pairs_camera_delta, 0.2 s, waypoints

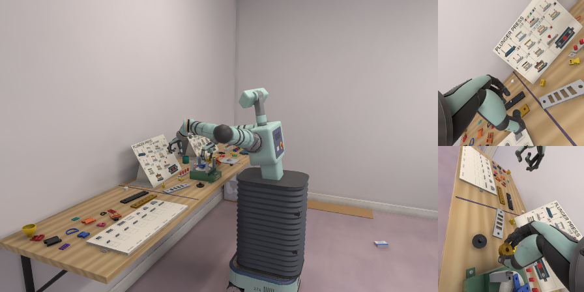R -78 86 1952, -1 97 23, -94 7 -33, 21, tips 13 21 105, 20 55 105, 5 55 105. L -252 49 1731, -1 97 22, 92 9 -38, 21, tips 14 -16 91, 14 -63 91, 6 -37 62. Base. Camera 687, 1 -97 -22

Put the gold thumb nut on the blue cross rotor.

R: position x=-6 y=-20 z=+18 rotation rx=-0.1 ry=-7.8 rz=-2.0 grip=-15 thumb thumb_x=+1 thumb_y=+7 thumb_z=-2 index index_x=-1 index_y=-5 index_z=-1 middle middle_x=+0 middle_y=-1 middle_z=-1 | L: position x=+0 y=+0 z=+0 rotation rx=-0.1 ry=+0.0 rz=+0.0 grip=+1 thumb thumb_x=+0 thumb_y=+1 thumb_z=-1 index index_x=+0 index_y=+0 index_z=+0 middle middle_x=+0 middle_y=+0 middle_z=+0 | base forward=+0 left=+0 turn_left=+0.0
